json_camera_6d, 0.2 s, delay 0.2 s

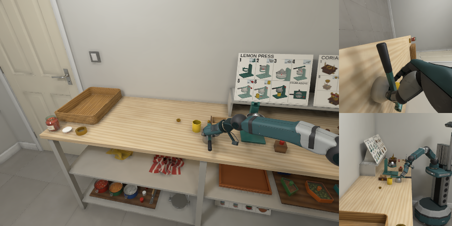R 223 125 1049, 10 35 93, -99 -4 12, 18, tips 15 23 124, 16 70 125, 6 43 74. Base. Camera 725, -3 -85 -53
{"arm": {"position": [0.223, 0.125, 1.049], "rotation": [-0.079, 0.935, -0.347, -0.992, -0.039, 0.123], "gripper": 0.018, "thumb": [0.015, 0.023, 0.124], "index": [0.016, 0.070, 0.125], "middle": [0.006, 0.043, 0.074]}, "base": [0.000, 0.000, 0.000]}

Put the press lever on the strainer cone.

{"arm": {"position": [0.223, 0.125, 1.048], "rotation": [-0.079, 0.935, -0.345, -0.992, -0.039, 0.122], "gripper": 0.010, "thumb": [0.015, 0.030, 0.124], "index": [0.015, 0.065, 0.125], "middle": [0.006, 0.044, 0.075]}, "base": [0.000, 0.000, 0.000]}
